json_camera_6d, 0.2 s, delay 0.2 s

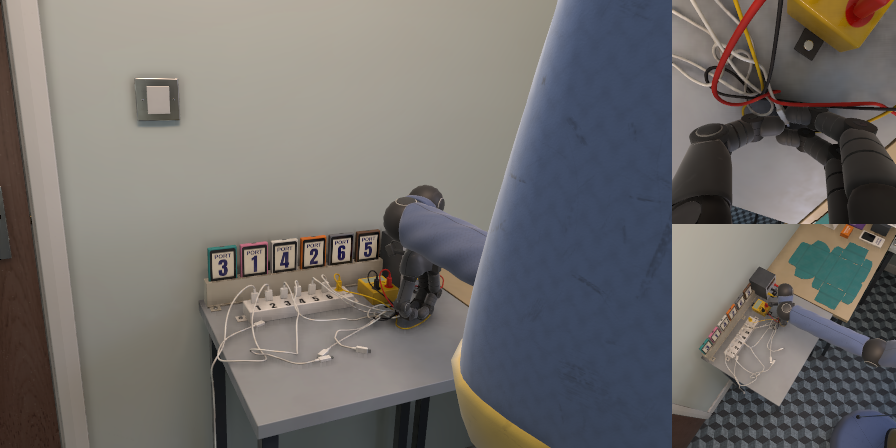R 177 206 1281, -4 95 31, 64 -22 74, 0, tips 0 -11 158, 15 10 160, -15 1 159. Base. Camera 602, 4 -95 -31
{"arm": {"position": [0.177, 0.206, 1.281], "rotation": [-0.771, -0.225, 0.596, 0.636, -0.217, 0.741], "gripper": 0.000, "thumb": [0.000, -0.011, 0.158], "index": [0.015, 0.010, 0.160], "middle": [-0.015, 0.001, 0.159]}, "base": [0.000, 0.000, 0.000]}

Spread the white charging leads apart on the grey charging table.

{"arm": {"position": [0.206, 0.210, 1.262], "rotation": [-0.744, -0.235, 0.626, 0.667, -0.207, 0.715], "gripper": 0.000, "thumb": [0.000, -0.005, 0.155], "index": [0.015, 0.003, 0.158], "middle": [-0.015, -0.002, 0.157]}, "base": [0.000, 0.000, 0.000]}
